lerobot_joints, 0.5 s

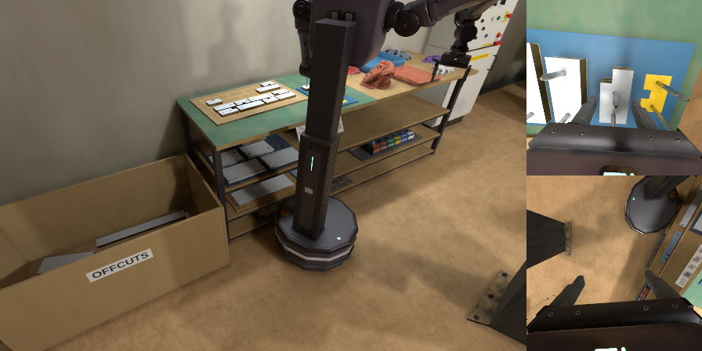R joints 15 119 -30 131 -61 13 123, 301 -414 1137, 0 0 -100, 0 100 0, 110. L joints 11 -1 -9 80 51 -91 113, 490 220 899, 0 0 -100, -43 -90 0, 63. Torso joints 911. Base. Camera -1300 -498 1635, 65 46 -61, 57 -82 0
{"right_j1.pos": 14.5, "right_j2.pos": 119.4, "right_j3.pos": -30.3, "right_j4.pos": 131.0, "right_j5.pos": -61.2, "right_j6.pos": 12.8, "right_j7.pos": 122.8, "right_grip.pos": 100, "left_j1.pos": 11.4, "left_j2.pos": -0.8, "left_j3.pos": -9.4, "left_j4.pos": 79.8, "left_j5.pos": 50.6, "left_j6.pos": -91.3, "left_j7.pos": 113.5, "left_grip.pos": 57, "t1.pos": 910.8, "forward.pos": 0.0, "left.pos": 0.0, "turn_left.pos": 0.0}

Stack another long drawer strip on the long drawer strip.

{"right_j1.pos": 14.5, "right_j2.pos": 119.4, "right_j3.pos": -30.3, "right_j4.pos": 131.0, "right_j5.pos": -61.2, "right_j6.pos": 12.8, "right_j7.pos": 122.8, "right_grip.pos": 100, "left_j1.pos": 7.5, "left_j2.pos": 9.7, "left_j3.pos": -8.9, "left_j4.pos": 93.4, "left_j5.pos": 49.5, "left_j6.pos": -104.4, "left_j7.pos": 114.3, "left_grip.pos": 57, "t1.pos": 911.1, "forward.pos": -0.2, "left.pos": 0.0, "turn_left.pos": 0.0}
